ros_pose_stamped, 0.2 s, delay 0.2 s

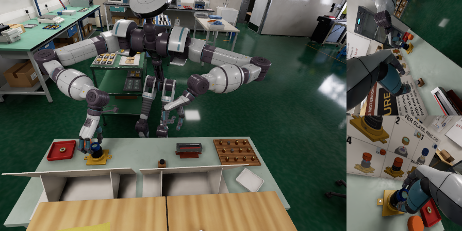R 729 -85 101, -1 -1 -100, 99 -13 -1, 52, tips 22 20 153, 30 93 154, 6 93 154. L 581 285 212, 41 13 -90, -32 95 -1, 23, tips 22 -28 154, 22 -88 155, 9 -54 92. Camera 1249 416 826, -77 -15 -62, -24 97 7
right_pose: {position: {x: 0.7291, y: -0.0855, z: 0.1005}, orientation: {x: 0.750, y: 0.661, z: -0.004, w: 0.000}}
right_gripper: {position: 0.0522}
right_thumb: {thumb_x: 0.0224, thumb_y: 0.0203, thumb_z: 0.1531}
right_index: {index_x: 0.0301, index_y: 0.0927, index_z: 0.1544}
right_middle: {middle_x: 0.0056, middle_y: 0.0930, middle_z: 0.1541}
left_pose: {position: {x: 0.5811, y: 0.2846, z: 0.2123}, orientation: {x: -0.158, y: 0.962, z: 0.031, w: 0.220}}
left_gripper: {position: 0.0230}
left_thumb: {thumb_x: 0.0218, thumb_y: -0.0276, thumb_z: 0.1535}
left_index: {index_x: 0.0221, index_y: -0.0882, index_z: 0.1546}
left_middle: {middle_x: 0.0087, middle_y: -0.0538, middle_z: 0.0924}

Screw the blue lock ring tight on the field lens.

right_pose: {position: {x: 0.7263, y: -0.0844, z: 0.1011}, orientation: {x: 0.480, y: 0.877, z: 0.000, w: -0.007}}
right_gripper: {position: 0.0510}
right_thumb: {thumb_x: 0.0214, thumb_y: 0.0218, thumb_z: 0.1532}
right_index: {index_x: 0.0301, index_y: 0.0931, index_z: 0.1544}
right_middle: {middle_x: 0.0056, middle_y: 0.0938, middle_z: 0.1541}
left_pose: {position: {x: 0.5815, y: 0.2854, z: 0.2120}, orientation: {x: -0.158, y: 0.962, z: 0.031, w: 0.220}}
left_gripper: {position: 0.0232}
left_thumb: {thumb_x: 0.0225, thumb_y: -0.0283, thumb_z: 0.1535}
left_index: {index_x: 0.0217, index_y: -0.0878, index_z: 0.1545}
left_middle: {middle_x: 0.0087, middle_y: -0.0539, middle_z: 0.0926}
